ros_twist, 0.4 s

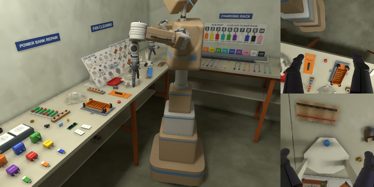R 337 -648 935, 0 0 -100, 19 98 0, 126, tips 0 -100 127, 0 102 129. L 314 277 1049, 1 0 -100, 0 100 0, 126, tips 0 75 146, 0 -74 147. Base. Camera 16 1490 1587, 19 -87 -46, -98 -20 -4

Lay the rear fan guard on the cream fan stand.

right_twist: {linear: {x: 0.028, y: 0.161, z: 0.002}, angular: {x: 0.00, y: 0.01, z: 0.42}}
right_gripper: {position: 0.126}
right_thumb: {thumb_x: 0.000, thumb_y: 0.043, thumb_z: 0.029}
right_index: {index_x: 0.000, index_y: -0.064, index_z: 0.040}
left_twist: {linear: {x: 0.000, y: 0.000, z: 0.000}, angular: {x: 0.00, y: 0.00, z: 0.00}}
left_gripper: {position: 0.126}
left_thumb: {thumb_x: 0.000, thumb_y: 0.000, thumb_z: 0.000}
left_index: {index_x: 0.000, index_y: 0.000, index_z: 0.000}
cmd_vel: {linear: {x: 0.000, y: 0.000}, angular: {z: 0.000}}
